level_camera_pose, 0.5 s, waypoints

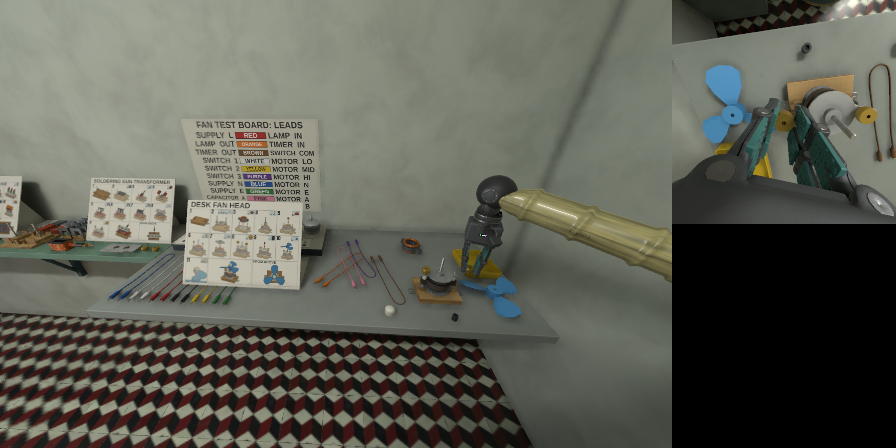R 411 421 551, 0 100 1, -88 0 47, 23. Base. Camera 556, 0 46 89, 100 0 0
R603605388500600501412500547023 B500500500

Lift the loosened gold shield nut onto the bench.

R612614381500600500497500600019
